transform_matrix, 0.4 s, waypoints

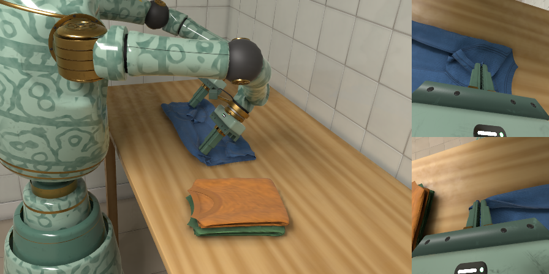R 400 -128 38, -63 0 -78, 0 100 0, 5. L 470 164 44, -65 -2 -76, -1 100 -2, 4. Base. Camera -13 -1089 632, 35 81 -47, 93 -36 7
right matrix: -0.775 0.005 -0.632 0.400 0.002 1.000 0.005 -0.128 0.632 0.002 -0.775 0.038; gripper: 0.005
left matrix: -0.758 -0.012 -0.652 0.470 0.001 1.000 -0.020 0.164 0.652 -0.015 -0.758 0.044; gripper: 0.004
base: 0.000 0.000 0.000

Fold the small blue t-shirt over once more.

right matrix: -0.775 0.005 -0.632 0.403 0.003 1.000 0.004 -0.129 0.632 0.002 -0.775 0.037; gripper: 0.007
left matrix: -0.759 -0.012 -0.651 0.483 0.000 1.000 -0.018 0.165 0.651 -0.014 -0.759 0.041; gripper: 0.006
